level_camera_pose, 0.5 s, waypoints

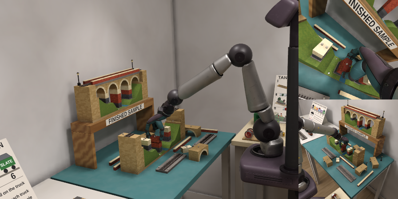R -5 561 1575, 0 100 0, -86 0 51, 45, tips 15 16 124, 24 76 125, 7 76 125, -11 42 56, -22 42 51. Camera 643, -1 23 97, 100 6 0
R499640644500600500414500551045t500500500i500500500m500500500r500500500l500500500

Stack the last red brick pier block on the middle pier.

R499641644500600500414500551030t501509499i500496499m500496499
